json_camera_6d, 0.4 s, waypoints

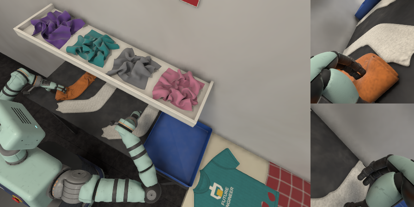R -113 91 926, -8 38 92, 47 -80 37, 43, tips 13 12 104, 18 67 105, 3 68 105. L -597 -69 1035, 14 43 89, -99 12 9, 53, tips 12 -6 104, 18 -72 105, 3 -72 105. Base. Camera 1776, 12 -45 -89
{"right": {"position": [-0.113, 0.091, 0.926], "rotation": [-0.881, -0.459, 0.113, 0.466, -0.803, 0.373], "gripper": 0.043, "thumb": [0.013, 0.012, 0.104], "index": [0.018, 0.067, 0.105], "middle": [0.003, 0.068, 0.105]}, "left": {"position": [-0.597, -0.069, 1.035], "rotation": [0.065, 0.893, -0.445, -0.989, 0.118, 0.093], "gripper": 0.053, "thumb": [0.012, -0.006, 0.104], "index": [0.018, -0.072, 0.105], "middle": [0.003, -0.072, 0.105]}, "base": [0.000, 0.000, 0.000]}

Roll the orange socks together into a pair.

{"right": {"position": [-0.113, 0.091, 0.926], "rotation": [-0.881, -0.459, 0.112, 0.466, -0.802, 0.373], "gripper": 0.043, "thumb": [0.013, 0.012, 0.104], "index": [0.018, 0.068, 0.105], "middle": [0.004, 0.068, 0.105]}, "left": {"position": [-0.592, -0.068, 1.039], "rotation": [0.065, 0.893, -0.445, -0.996, 0.088, 0.031], "gripper": 0.042, "thumb": [0.013, -0.014, 0.104], "index": [0.018, -0.068, 0.105], "middle": [0.003, -0.070, 0.105]}, "base": [0.000, 0.000, 0.000]}
